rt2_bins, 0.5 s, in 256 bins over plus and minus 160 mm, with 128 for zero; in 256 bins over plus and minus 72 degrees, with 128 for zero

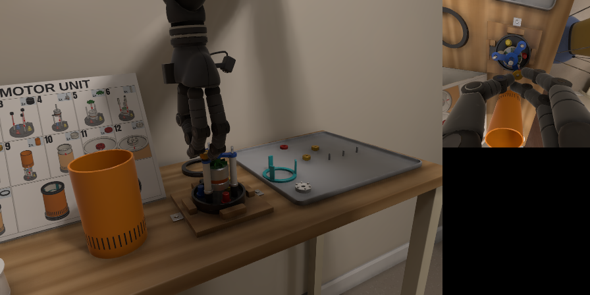R 547 -12 137, 0 -1 -100, -97 26 0, 0, tips 0 -15 174, 15 19 178, -15 -2 172. Base. Camera 163 308 307, 68 -66 -32, -71 -70 -7

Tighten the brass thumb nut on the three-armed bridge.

0 131 126 128 128 128 58 255 128 117 133 128 140 132 128 131 130 128 128 128
